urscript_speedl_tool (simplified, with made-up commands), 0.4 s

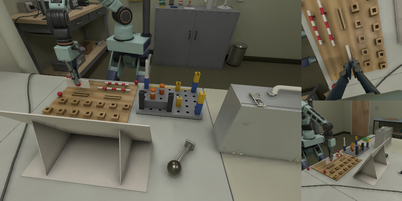R -364 424 680, -1 100 -1, -11 -1 -99, 5. Base. Camera 533, 2 63 78, 100 -3 0

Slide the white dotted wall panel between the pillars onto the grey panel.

speedl(in_tool([0.149, 0.023, -0.152, 0.00, 0.00, 0.00]), a=5)
rq_move(255)
set_base([0.000, 0.000, 0.000])
